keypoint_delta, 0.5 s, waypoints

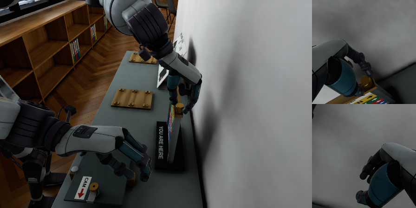R -20 388 273, 63 76 -17, 73 -65 -20, 29, tips 21 33 153, 30 83 154, 6 83 155. L 101 356 501, -1 100 0, -100 -1 3, 2, tips 2 -43 153, 41 -74 155, 9 -56 87. Base. Camera 663, 4 58 81, 100 -7 0

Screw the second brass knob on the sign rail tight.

R499500501504498499497503501t500500500i500500500 L499500499494499502509499501t519504499i483497499m500500499 B500500500
